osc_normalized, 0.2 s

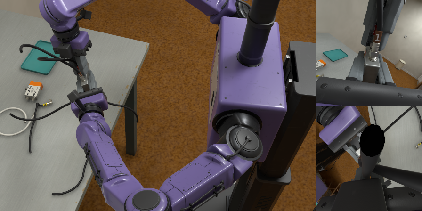R 514 12 1152, -19 9 -98, 96 -17 -21, 12. L 505 3 1109, 31 -95 0, -92 -30 26, 24. Camera 231 833 2049, 4 -63 -78, -99 -11 4

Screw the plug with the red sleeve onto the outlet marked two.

[0.005, 0.003, -0.003, 0.063, 0.030, 0.244, 0.43, 0.000, 0.000, 0.000, 0.000, 0.000, 0.000, 0.99]
